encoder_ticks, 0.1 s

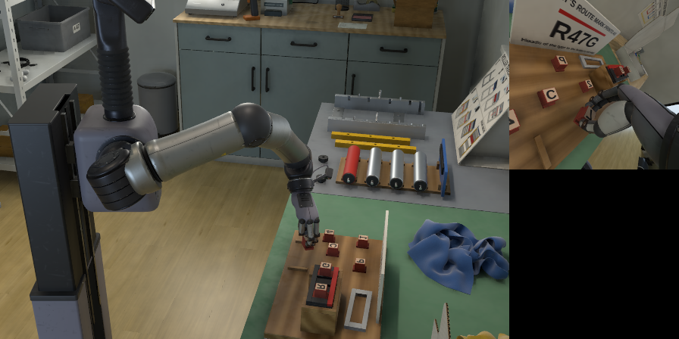R joints 113 -9 44 81 110 83 -27, 475 23 80, -1 1 -100, 18 -98 -1, 20, tips 13 22 104, 20 54 106, 6 55 105, -8 34 50. Torso joints 767. Base. Camera 329 -1302 951, 1 89 -46, 100 -1 0
3337,1940,2551,2970,3302,2988,1746,20,13,22,104,20,54,106,6,55,105,-8,34,50,767,0,0,2048

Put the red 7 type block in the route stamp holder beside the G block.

3356,2009,2557,2927,3419,3076,1832,6,14,31,102,20,48,105,5,52,104,-8,35,48,767,0,0,2048
